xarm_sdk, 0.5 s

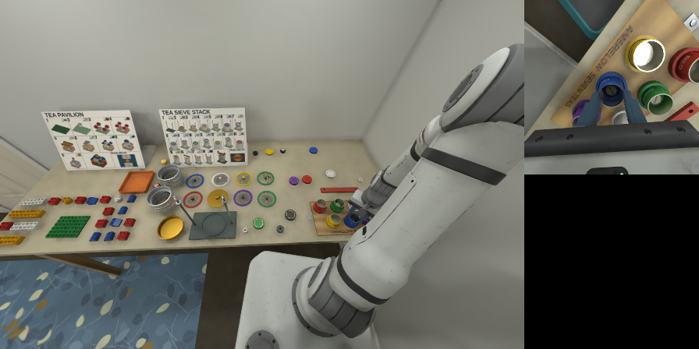R 366 -173 67, -1 1 -100, 55 83 0, 36. Base. Head 8 51. Camera -1 161 731, 62 9 -78, 14 -99 0
arm.set_servo_cartesian([366.4, -173.1, 67.3, 179.9, -0.4, 146.4])
arm.set_gripper_position(278)
base.move(0.0, 0.0, 0.0)
head.move(8.3, 51.1)

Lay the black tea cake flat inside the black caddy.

arm.set_servo_cartesian([398.6, -148.4, 75.6, 179.9, -0.4, 146.4])
arm.set_gripper_position(339)
base.move(0.2, 0.0, 0.0)
